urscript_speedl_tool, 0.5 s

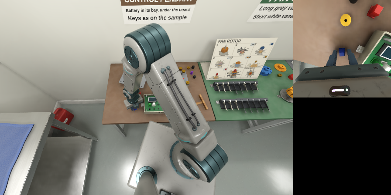R -82 763 330, 0 100 0, 88 0 48, 32. Base. Camera 785, 0 88 47, 100 0 0

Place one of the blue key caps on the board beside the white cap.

speedl(in_tool([0.001, 0.000, 0.000, 0.00, 0.00, 0.00]), a=5)
rq_move(229)
set_base([0.000, 0.000, 0.000])
